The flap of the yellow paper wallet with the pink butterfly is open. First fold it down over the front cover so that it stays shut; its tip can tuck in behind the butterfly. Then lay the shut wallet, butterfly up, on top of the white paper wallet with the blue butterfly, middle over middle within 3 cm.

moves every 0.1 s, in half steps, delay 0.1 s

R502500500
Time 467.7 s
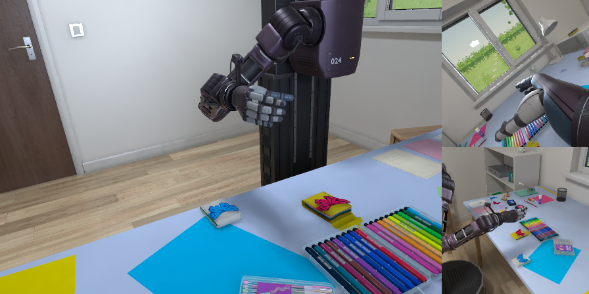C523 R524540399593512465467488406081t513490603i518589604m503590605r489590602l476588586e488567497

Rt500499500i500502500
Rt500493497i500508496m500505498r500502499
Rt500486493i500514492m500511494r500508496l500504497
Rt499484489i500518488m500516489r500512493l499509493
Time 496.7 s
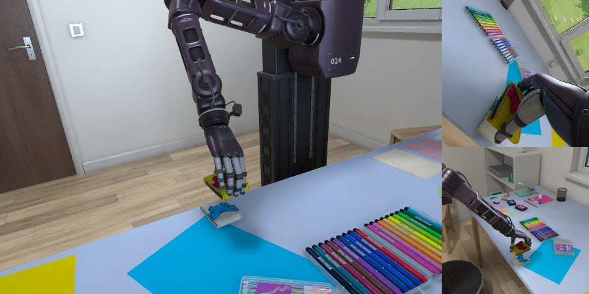C523 R492579396486599490548498412081t512488603i518586605m503586605r489584602l477579590e476487463

R496500501
hold
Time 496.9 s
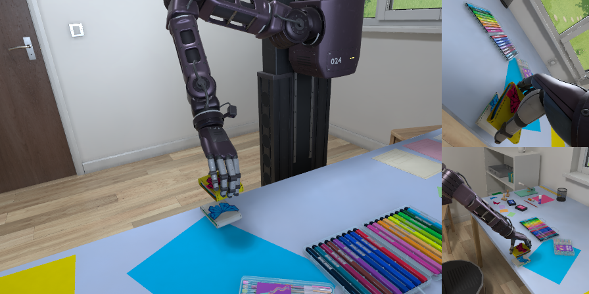C523 R491580396486598490548498412081t512488603i518586605m503586605r489584602l477579590e476487463

hold
R496528499
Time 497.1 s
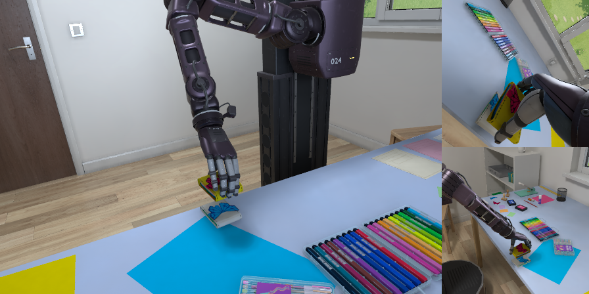C523 R491580396486598490548498412081t512488603i518586605m503586605r489584602l477579590e476487463

R492552500
R494558501
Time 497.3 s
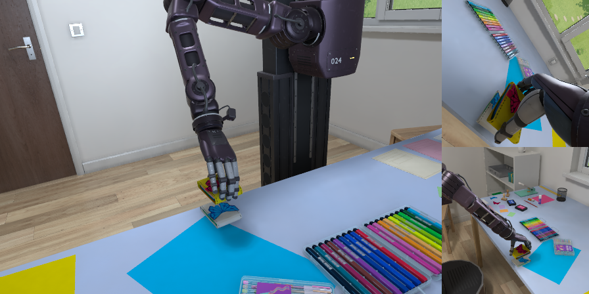C523 R490585396486599490548498412081t512488603i518586605m503586605r489584602l477579590e475492463

R500542500
R504526501
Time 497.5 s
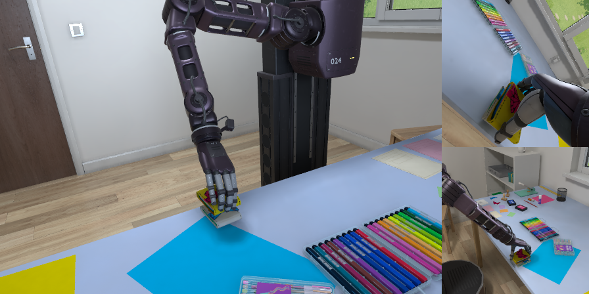C523 R489590396486599490548498412081t512488603i518586605m503586605r489584602l477579590e473497463

R504514501
R502506500
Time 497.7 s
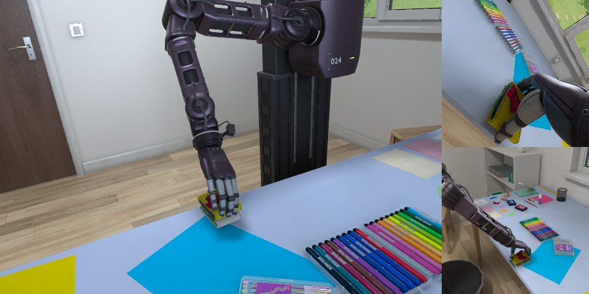C523 R489591396486598490548498412081t512488603i518586605m503586605r489584602l477579590e473498463

hold
hold
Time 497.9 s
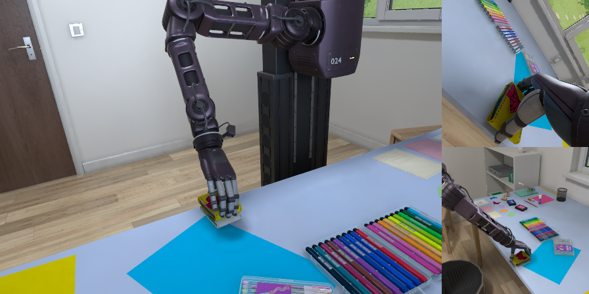C523 R489591396486598490548498412081t512488603i518586605m503586605r489585602l477579590e473499463

hold
Rt501508502i499495501
Rt500503501i500498500m500499500
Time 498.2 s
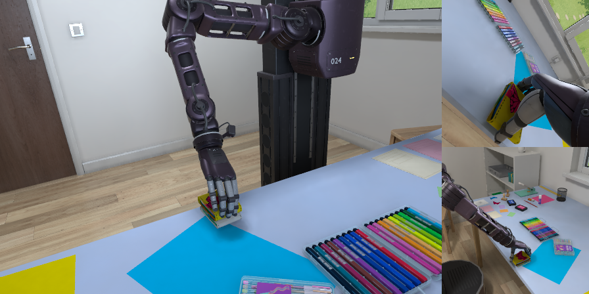C523 R490592396486598490548498412081t512488603i518586605m503586605r489585602l477579590e473499463

Rt500499500i500501500m500501500r500501500l500501500
Rt500497498i500502500m500503500r500503500l500503499
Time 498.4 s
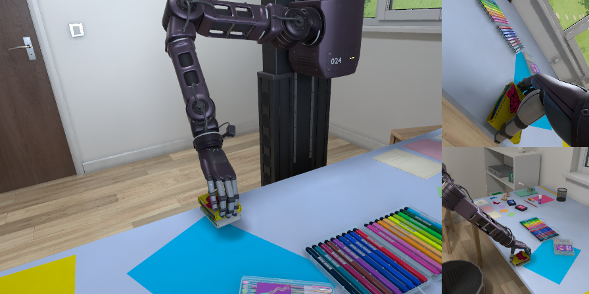C523 R489592396486598490548498412081t513487602i518586605m503586605r489585602l477579590e473499463

Rt500496497i500502500m500505499l500504498
Rt499494496i500509496m500508497r500510497l500511493
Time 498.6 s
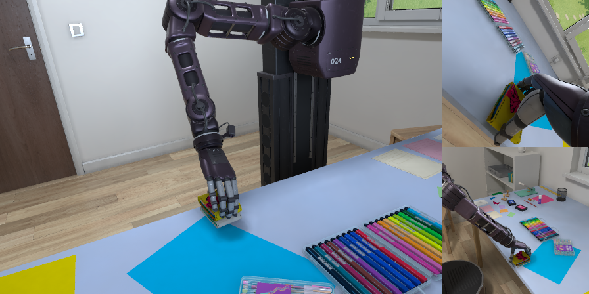C523 R489592396486598490548498412081t513485601i518588604m503588605r489587602l477581589e473499463

Rt500497498i500507496l500509494
Rt500501500i500505497l500507496
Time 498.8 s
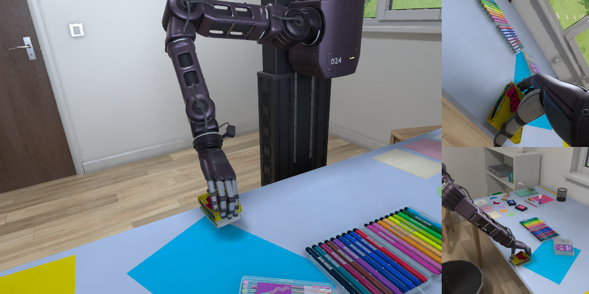C523 R489592396486598490548498412081t512481599i518592602m503593603r489592600l477587586e473499463

Rt501502502l500504498
hold
